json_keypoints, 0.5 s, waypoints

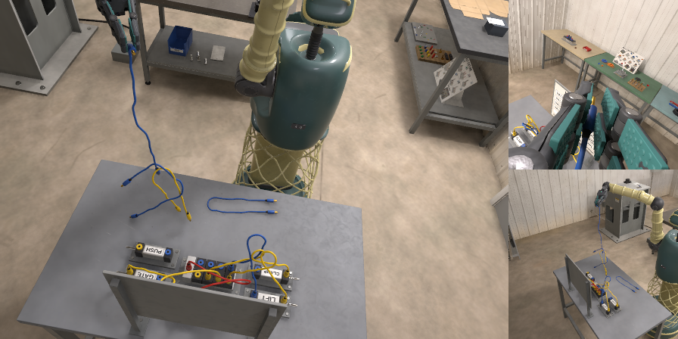R 636 -496 836, 83 44 -35, 47 -88 0, 13. Base. Camera 1301 -244 1299, -61 5 -79, -6 99 11
{"arm": {"points": [537.3, -548.9, 877.4, 628.6, -481.1, 835.6, 644.3, -510.5, 835.5]}, "base": [0.0, 0.0, 0.000]}

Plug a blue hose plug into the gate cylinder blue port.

{"arm": {"points": [536.5, -548.4, 879.5, 629.3, -483.6, 837.6, 641.9, -507.1, 837.5]}}
